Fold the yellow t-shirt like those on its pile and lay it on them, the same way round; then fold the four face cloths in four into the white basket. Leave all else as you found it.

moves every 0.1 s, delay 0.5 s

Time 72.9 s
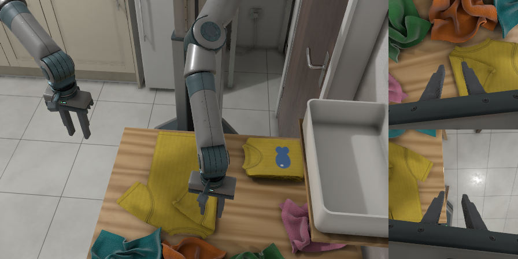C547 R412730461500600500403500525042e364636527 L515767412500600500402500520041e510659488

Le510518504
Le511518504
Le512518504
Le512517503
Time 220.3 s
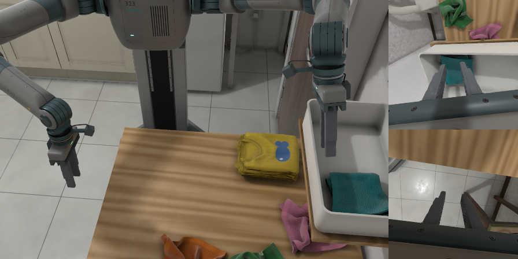C547 R406758437499599486492486401038e342663495 L581682404513591462508538592035e591638512

L445522508502501503500
L447525506503501503500
L450527505e480506482
L453527504503501502500e480506483
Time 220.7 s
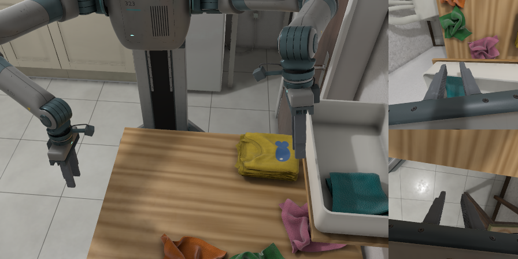C547 R406758437499599486492486401038e342663495 L564685405511593464508535593032e587637509

L456527503502501502497e480507483
L460529501501501503500e483511483
L463532499500501503500e484513483
L466536498500501503500
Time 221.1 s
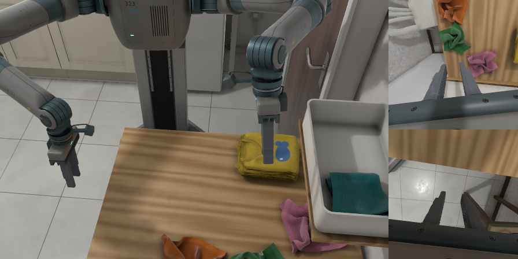C547 R405758437499599486492486401038e342663495 L546693406509594466508533594032e583637505

L467540497
L468543495499501502500
L468546494499501503497
L469549493e481524482
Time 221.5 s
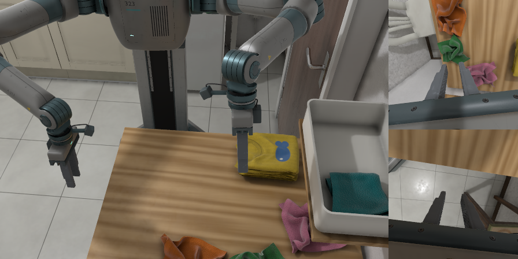C547 R405758437499599486492486401038e342663495 L532702406506595468508532595029e577639500

L470551492499501503500
L472552492
L473553491499500502500
L475553491499500503500
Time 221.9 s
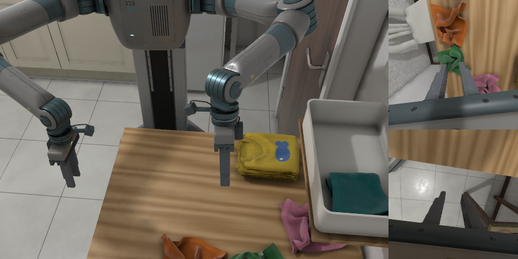C547 R405758437499599486492486401038e342663495 L522716405504595468508532594029e573644494

L477553490e479534485
L479551491499501503500e479532486
L481549490498501502497
L482546491
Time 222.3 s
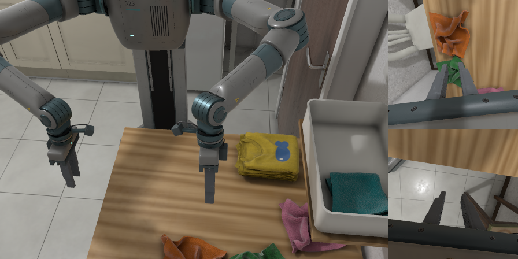C547 R405758437499599486492486401038e342663495 L512732402501594467508533594026e567652489

L484544490499500501500
L485542490
L487542490
L488541491e474532492
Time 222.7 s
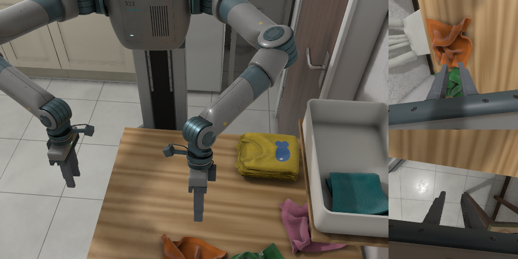C547 R405758437499599486492486401038e342663495 L505750398498594467507533594026e561662484

L490538491e474529493
L493527494
hold
hold
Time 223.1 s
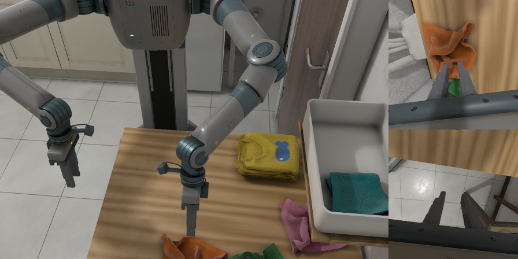C547 R405758437499599486492486401038e342663495 L499765394497594466507534594023e554672480

hold
hold
hold
L501499501
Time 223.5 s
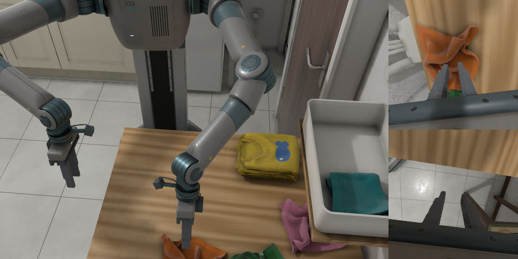C547 R405759437499599486492486401038e342663495 L496776391497594466507534594023e547681478

L502499501
L503499501
L502499501
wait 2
R503499501 L501512500
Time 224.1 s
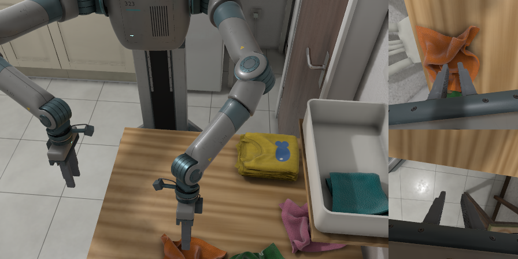C547 R405758437499599486492486401038e342663495 L496777391497594466507534594023e546682478

R505499501 L501525500
R508500500 L502534500
R510500500 L501533500
R511500500 L501527501
R513500500 L500519502
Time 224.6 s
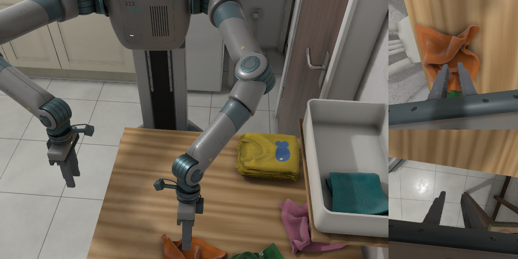C547 R405758437499599486492486401038e342663495 L497777391497594466507534594023e547682478

R514500500 L501510504500500500500
R516501500 L501505509501500500500
R518502500 L502502515e503497500
R520503499 L502502522502500500500
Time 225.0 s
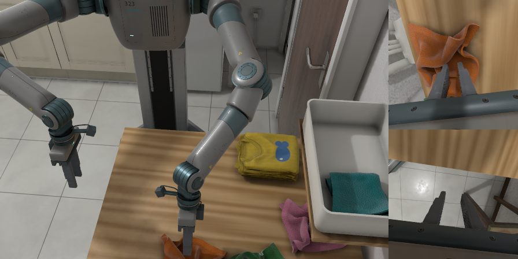C547 R407759437499599486492486401038e343663494 L497786390497594466507534594023e545689478

R522503499 L502502526503500500500
R523502499 L502502529
R524502499 L502502531503500500500
R525502499501500500500e522502489 L502503534503500499500
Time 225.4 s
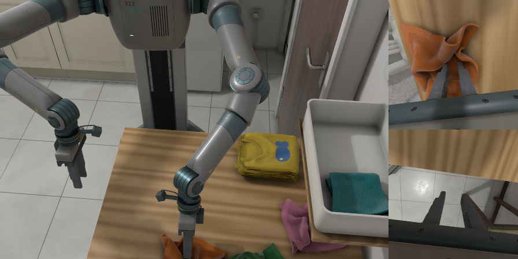C547 R411759436499599486492486401038e346663492 L497791391497594466507534594022e544692478

R526502500 L501503537504500499500
R527503500 L501503540504500499500
R528503500501500500500 L501503540504500500500e514495504
R530504500502500499500 L501503538504500500500e511495503
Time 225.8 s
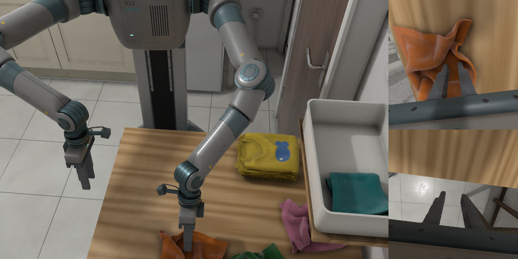C547 R418760436499599487492486401038e351664489 L497791397497595468507532594022e548689479

R531504500 L502503533504500500500e508497502
R533505500 L502501526504500499503e504497501
R535506501501500500500 L503492518505500499500
R538507501501500500500 L505482511506500499504
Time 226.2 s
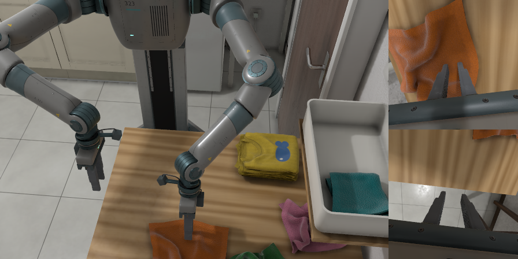C547 R426761435499599487492487401038e358665485 L497791408498596470508530595022e553686480

R541509501502500500500e540511488 L508470505507500500500
R543510501e542510489 L512463503507501500503
R544511501 L517465502506505499500
R543512501501500500500 L524472504506509499503
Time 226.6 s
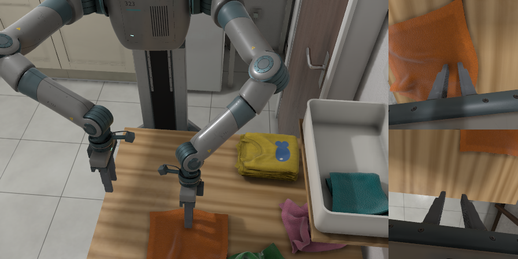C547 R436763435500599489492489401038e367667482 L497791418498596474508526596025e557683481

R543512501 L533479506506513498500
R543512500 L541483507506515499503
R544512500 L551487509506516499500e531496515
R542511500500500499500 L554490510506515499500
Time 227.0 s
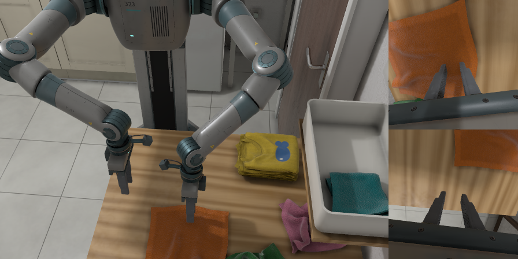C547 R449766435499600491492491401038e378669479 L500784420498598480508520598032e560679482

R530508501 L541493509
L523497506503506499500
L507498503501502499500
R499499500
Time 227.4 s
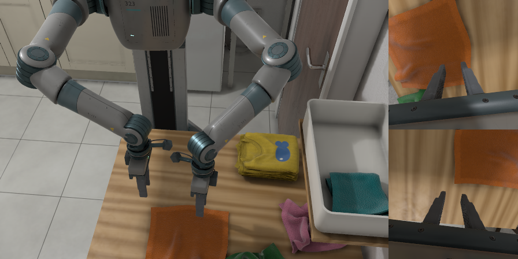C547 R463770435499600493492493401038e392674476 L509776422498599487520513597038e567675485

hold
hold
hold
R492514496501500500500 L505514505500493500500
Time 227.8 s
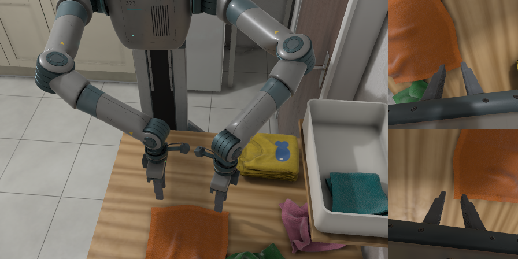C547 R474773435499600493492493401038e402677476 L524774424497600493533508594038e576674490

R485529491e501522500 L509529508501486500500
R481539489502500500500e500529501 L511539510502479499500
R484538491e502528501 L510538508502478499500
R490533495e503525502 L506532505501484499500
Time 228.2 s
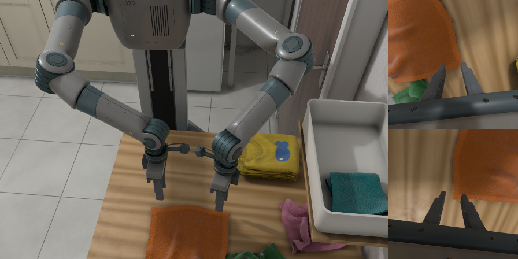C547 R474773435500600493492493401038e402678476 L524774424497600493533507594038e576674490

R495527499 L502526504
R498521501 L500521502
R499516501500500500493 L500516501500499500493e492511496
R499510498499500500500 L499510498499500500500
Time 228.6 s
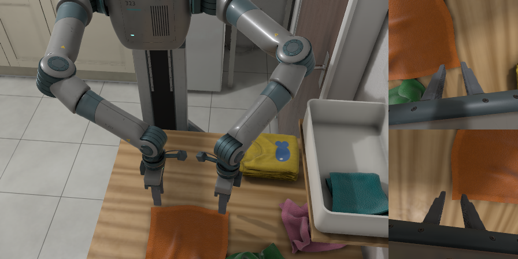C547 R471780433500600494492494401038e402682476 L526781426498600494522506597038e576678490

R498505495499500500494 L499504496499500500494
R498501495498500500500 L499503495498500500500
R498501495498500500493 L499503495499500500493
R499501495 L499502495499500500500
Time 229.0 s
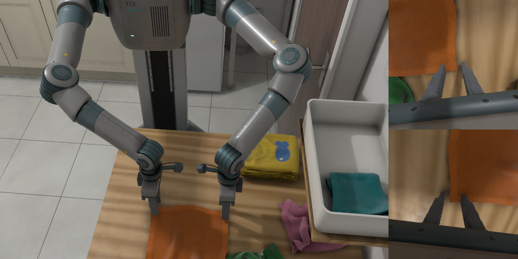C547 R469790431500600495492495400038e403689476 L528791427500600495508505600038e575683490

R499501495499500500493 L499502496499500500493
R499500496499500500500 L499502496498500500500
R498500496498500500495 L499502497498500500496
R498500497 L499502497
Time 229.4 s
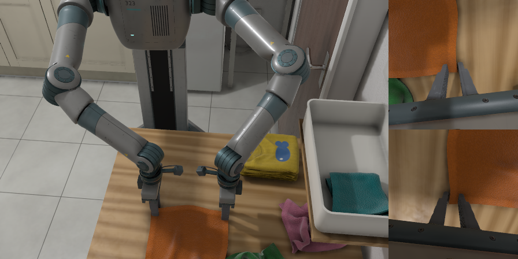C547 R469793430500600494492494401024e403691477 L528793426499600494508506599024e574684489

R498501497 L499502498499500500495
R499501498498500500500 L499502499499500500500
hold
R499501501 L500503501499500500500
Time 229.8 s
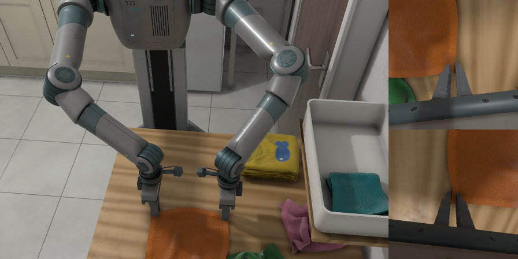C547 R469793428500600493492493401013e404691477 L528793424499600492508508599012e574684489

hold
hold
hold
R499498502503500500511 L500500503503500499515
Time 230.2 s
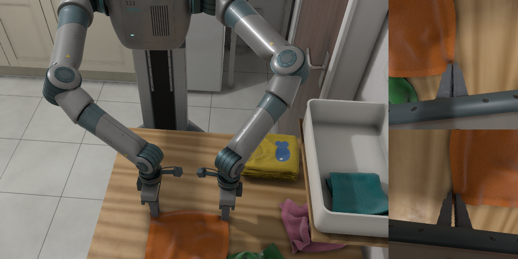C547 R469793427500600491492491401007e404691477 L527793423499600490507510599003e574684489

R499496504506500500520 L500498505505500499524
R500493505507500499500 L500495506507500499500
R500490506506500499509 L499491506506501499509
R500488506505500499500 L499488506505500499500
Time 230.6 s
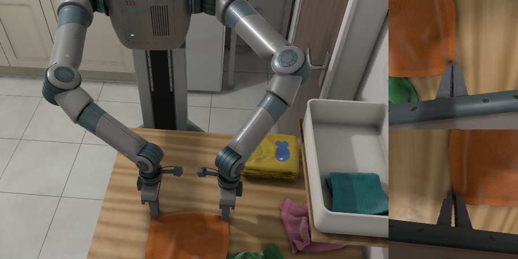C547 R469793427500599490492490401007e403691477 L527793423499599489508511599003e574684489

R499487505504500500500 L499487505504500499500
R499491504503500500500 L499490503503500500500
hold
hold
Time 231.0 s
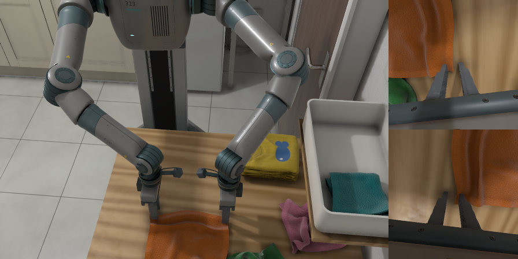C547 R469792428500600494492494400027e404691477 L528793424499600494508506600027e573684489

hold
hold
hold
hold
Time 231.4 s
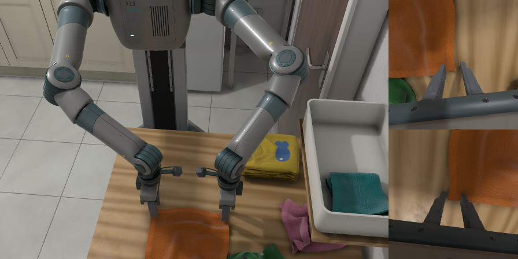C547 R469789429500600499492499400036e404690477 L528789425500600499508501600036e572683488

R498499501 L499498501
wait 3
L499499501
hold
hold
R499503501 L498504500
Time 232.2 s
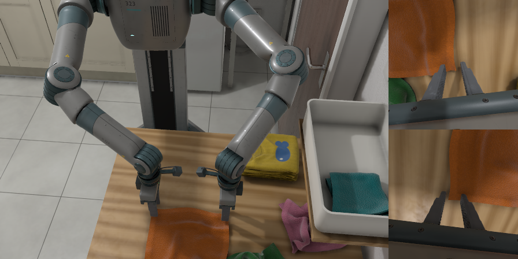C547 R469788429500600500492500400036e404690477 L527789425499600500508500600036e572683488

R500508501499500500500 L498508499499500499500
R500513501498500500500 L497512498
R500514500498500500494e507508501 L497513497498500500494e490509496
R499510498498500500500 L498510496
R498504495498500500494 L498505495498500500490
R498502495 L499504495
R498502495499500500493 L499503495499500500493
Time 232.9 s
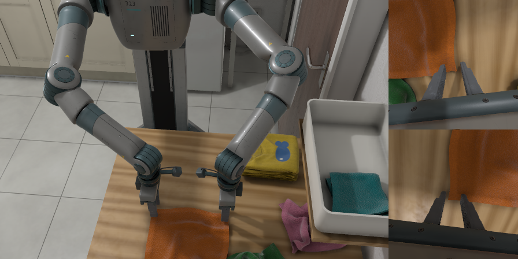C547 R469789429500600500492500400036e404691477 L527790425499600499508501600036e572684488

R498502495 L499503495499500500500
R498502496499500500495 L499503496499500500495
R498502495 L499503496499500500500
R498501496499500500496 L499503497499500500497
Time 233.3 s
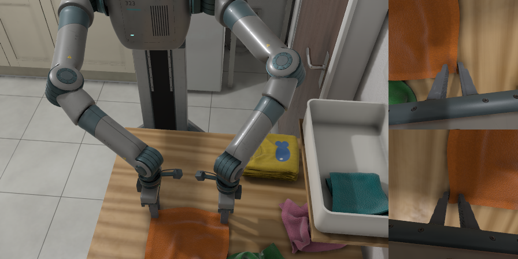C547 R469793428500600498492498400024e405692477 L527793423499600497508503600024e570685487

R498502496 L499503497
R499501497499500501500 L499503498499500500495
R499502498498500501500
L499503499499500500500
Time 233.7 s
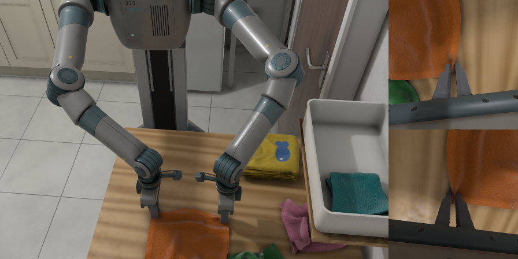C547 R469793427500600497492497400011e406693477 L527793421499600496508504600011e569685487

L500503500499500500500
hold
hold
hold
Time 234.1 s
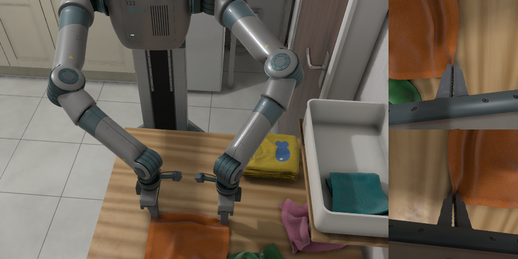C547 R468793425500600496492496400006e406693477 L526793420499600495508505600004e569686486

R499494501499500500500 L500496501499500500500
R499486501 L500488502
R499477502498500500500 L500479503498500500500
R499470503497500500500 L499471504498500500500
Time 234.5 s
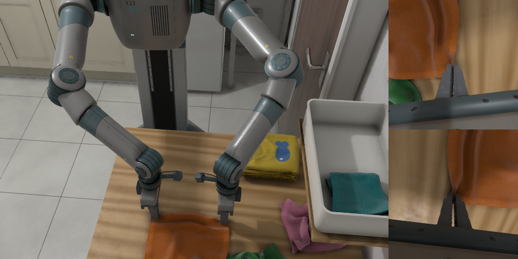C547 R469793425499600494492494400006e406693477 L526793420499600494508506599004e569686487

R498465505497500500500 L498464505497500500500e509478504
R497461505497500500500 L498461505496500500500e509476505
R496458506497500500500 L496458506496500500500e510475506
R494456506496500500500 L495456507496500500500e510474507
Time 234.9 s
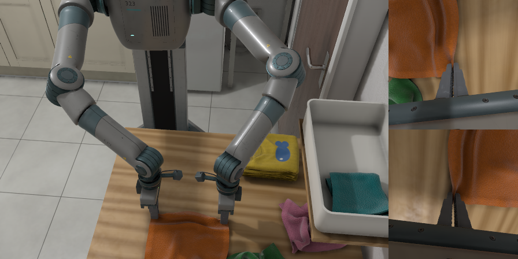C547 R469791425499600493492493401006e406692477 L527791420499600493508507599003e570685487

R493454507496500500500e486466501 L494454507496500501500e510475507
R492453508496500500500e486465502 L493453508496500500500e509474508
R491451508496500501500 L493450508496500500500e508475508
R491449509496500501500 L492448509496500500500e508474509
